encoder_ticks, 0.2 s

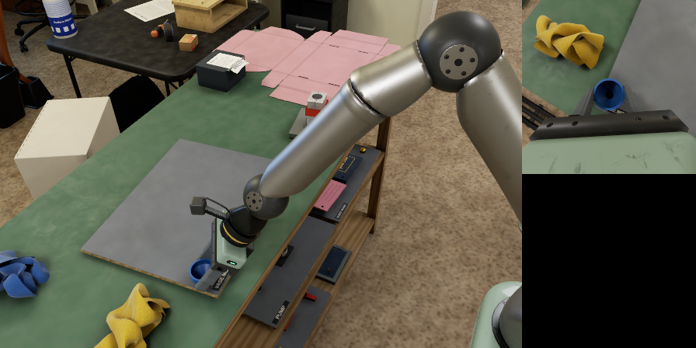R joints 8 34 22 111 21 5 -45, 621 153 47, 48 31 -82, 53 -85 0, 53. Torso joints 490. Camera 217 590 778, 39 -65 -65, -88 -48 -5
2135,2432,2301,3310,2287,2108,1537,53,490

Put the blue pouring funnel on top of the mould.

2179,2407,2317,3311,2282,2141,1526,43,490
